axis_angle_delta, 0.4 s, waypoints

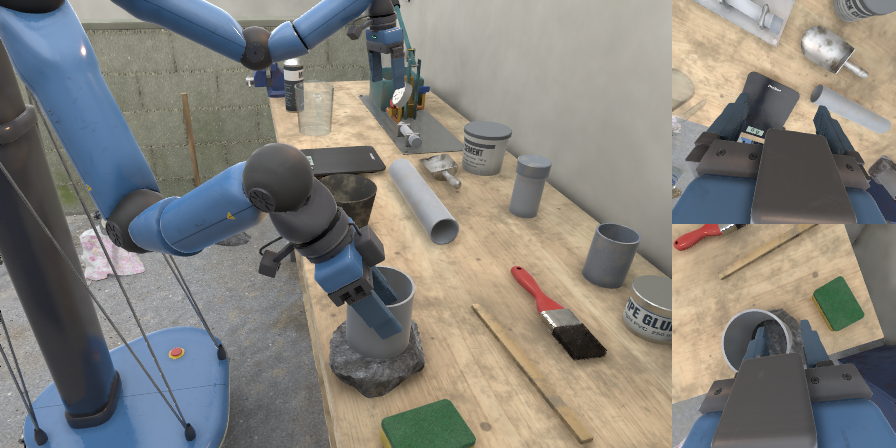R 522 -557 118, 56 -9 -83, -18 -98 -2, 46. L 717 170 222, 15 -1 -99, 27 -96 5, 94. Camera 377 -1004 521, 15 85 -51, 98 -17 1

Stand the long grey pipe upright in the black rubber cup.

right position: -0.8 1.4 5.6; rotation: 0.38 0.10 -0.92 2.8; gripper: 8.6
left position: 0.0 0.0 0.0
